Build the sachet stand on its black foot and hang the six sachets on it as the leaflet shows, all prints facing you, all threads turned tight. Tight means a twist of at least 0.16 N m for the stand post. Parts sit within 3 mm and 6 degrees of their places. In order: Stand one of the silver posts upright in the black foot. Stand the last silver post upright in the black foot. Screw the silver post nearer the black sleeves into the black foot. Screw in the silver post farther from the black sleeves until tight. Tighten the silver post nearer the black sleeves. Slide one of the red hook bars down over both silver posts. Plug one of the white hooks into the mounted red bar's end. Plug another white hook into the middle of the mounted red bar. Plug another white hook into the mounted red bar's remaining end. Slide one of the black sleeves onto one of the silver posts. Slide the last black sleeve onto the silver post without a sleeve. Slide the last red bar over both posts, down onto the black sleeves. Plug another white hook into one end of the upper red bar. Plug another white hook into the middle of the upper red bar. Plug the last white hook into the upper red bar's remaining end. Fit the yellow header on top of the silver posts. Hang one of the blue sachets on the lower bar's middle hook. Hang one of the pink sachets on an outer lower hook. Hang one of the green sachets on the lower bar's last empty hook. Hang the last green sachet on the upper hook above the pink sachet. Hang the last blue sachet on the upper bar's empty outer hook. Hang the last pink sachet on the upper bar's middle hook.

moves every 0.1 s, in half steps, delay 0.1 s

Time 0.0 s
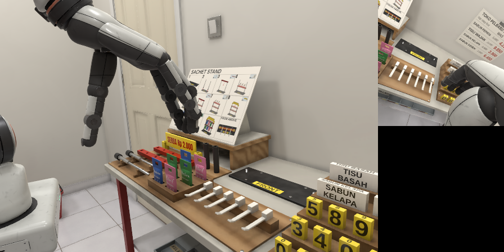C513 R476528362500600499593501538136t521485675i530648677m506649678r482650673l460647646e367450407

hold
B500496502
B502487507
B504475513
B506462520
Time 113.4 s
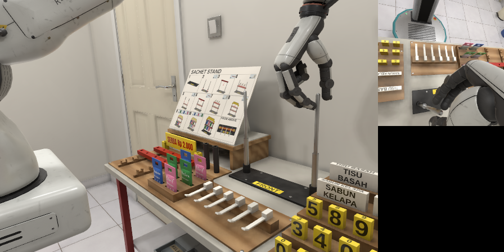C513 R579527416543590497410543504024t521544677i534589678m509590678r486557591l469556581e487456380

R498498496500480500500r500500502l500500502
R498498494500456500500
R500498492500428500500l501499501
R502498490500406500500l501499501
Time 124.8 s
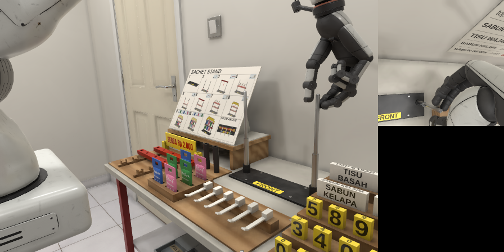C513 R580528416458591494590542508020t521546677i534587678m509587678r486557594l469555585e482445374

R494498506504414500500
R494498506502414500500
R492498506502414500500
R490500504502412502500
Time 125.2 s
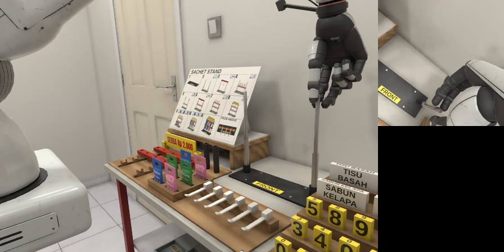C513 R580528416470590469566543561020t521546677i534587678m509587678r486557594l469555585e485448375

R490498502502410502500
R490498502502412502500
R490498500502410502500
R488500498500410502500
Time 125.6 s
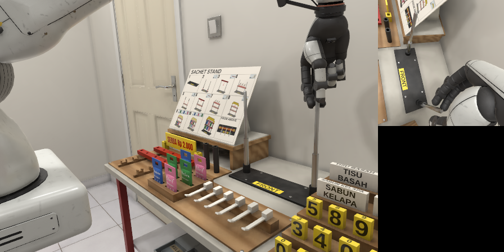C513 R580528416496590457513543589020t521546677i534587678m509587678r486557594l469555585e487453376

R488500496498410502500
R488500496498410502500
R490500494498422504500
R492498494498436504500
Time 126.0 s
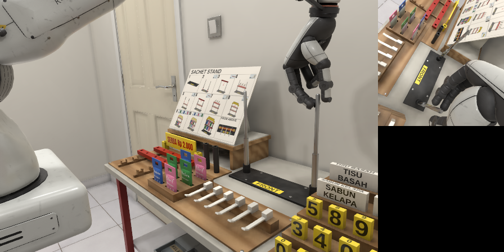C513 R580528416524590464453543577020t521546677i534587678m509587678r486557594l469555585e489456378

R494500496498462502500
R496500496498486502500
hold
hold
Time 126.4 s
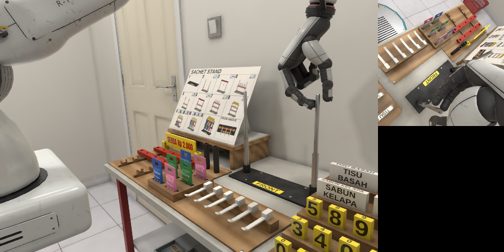C513 R580528416534590473430543557020t521546677i534587678m509587678r486557594l469555585e489458379

hold
R496498500
hold
R496498500
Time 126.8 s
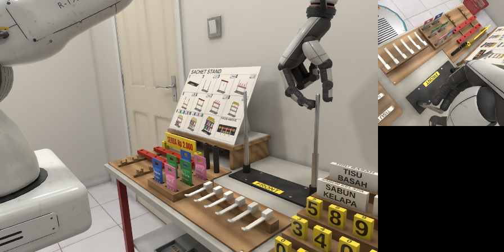C513 R580528416533590473430543557020t521546677i534587678m509587678r486557594l469555585e490459379

hold
hold
Rt500502500i500498500m500498500
Rt500506500i500494500m500494500
Ri500494500
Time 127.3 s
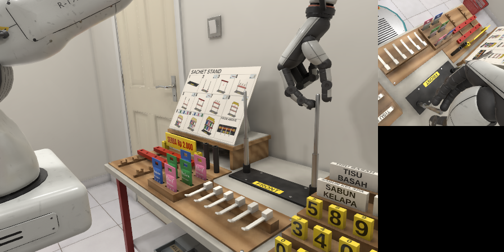C513 R580528416533590472430543557017t521547677i534585678m509586678r486557594l469555585e490459379

Rt500506500i500494500m500494500
Rt500505500i500494500m500494500
Rt500500499i500494500m500494500
Rt500504499i499498499m500498499
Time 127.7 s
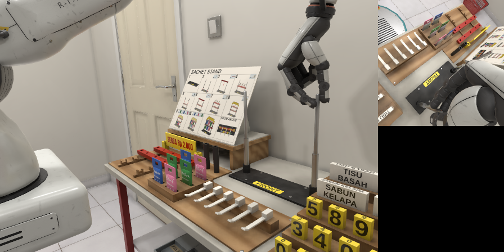C513 R580528416533590472430543557004t522552677i534577679m509578679r486557594l469555585e490459379

Rt501517495i498494497m499494496r500501497l501501497
Rt503528490i497490495m499489493r500500496l501501496
Rt503529488i498489495m499488493r500500496
Rt503530488i497488495m499488494r500500496l501501496
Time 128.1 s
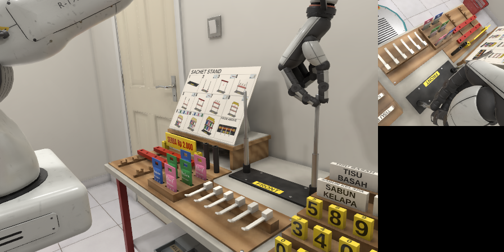C513 R580528416533590472430543557000t522557676i533574677m508575676r486557590l470556581e490459379

R494498502500518500500t503528487r500500496
R492498506500540500500t503526488m500492496r500500496l501501497
R494498510500564500500t504526489i498492497r499501496l500501497
R498498510502582500500
